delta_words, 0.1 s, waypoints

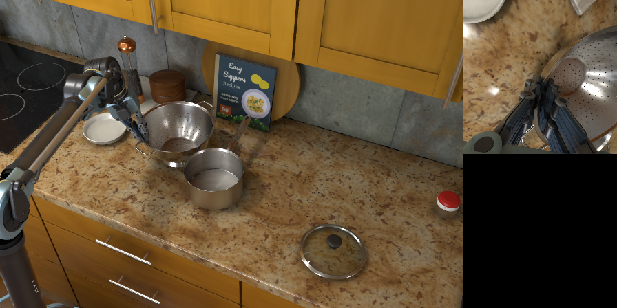R -294 1074 1190, 30 95 3, 94 -30 13, 8. Camera 1182, -1 70 71, 100 1 0

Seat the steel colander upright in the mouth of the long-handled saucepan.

R right 3 up 53 near 3 tipaway 0 close 8
